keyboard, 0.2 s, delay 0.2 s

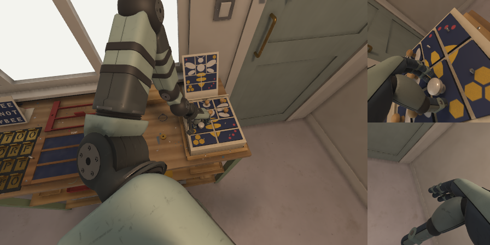R 519 356 -71, 0 100 0, 73 0 69, 81, tips 13 -10 103, 18 89 104, 3 90 105, -11 90 102. L 77 613 365, 0 100 0, -90 -1 -44, 41, tips 13 -12 105, 20 -66 105, 6 -66 106, -8 -34 55. Base. Head 47 58. Camera 715, 0 85 52, 100 0 0

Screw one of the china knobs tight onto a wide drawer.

L> q12
